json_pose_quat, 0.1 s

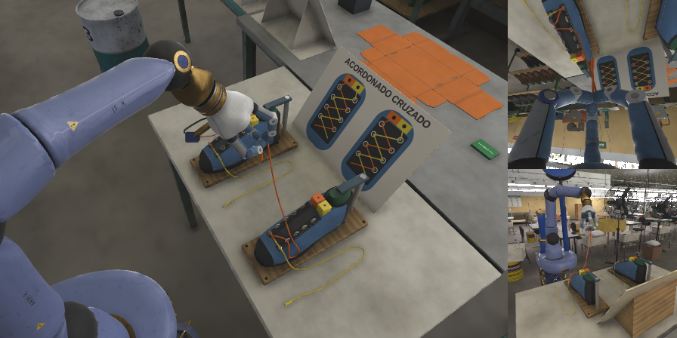R 532 112 346, 58 -20 -79, 67 67 32, 0, tips 0 -7 133, 7 4 134, -6 3 134. Base. Camera 279 -277 856, 31 53 -79, 86 -50 0
{"arm": {"position": [0.532, 0.112, 0.346], "rotation": [0.319, 0.404, 0.856, 0.036], "gripper": 0.000, "thumb": [0.000, -0.007, 0.133], "index": [0.007, 0.004, 0.134], "middle": [-0.006, 0.003, 0.134]}, "base": [0.000, 0.000, 0.000]}

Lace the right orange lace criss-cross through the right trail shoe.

{"arm": {"position": [0.527, 0.117, 0.321], "rotation": [0.288, 0.394, 0.872, 0.026], "thumb": [0.000, 0.000, 0.128], "index": [-0.003, -0.002, 0.127], "middle": [0.003, -0.002, 0.127]}, "base": [0.000, 0.000, -0.001]}
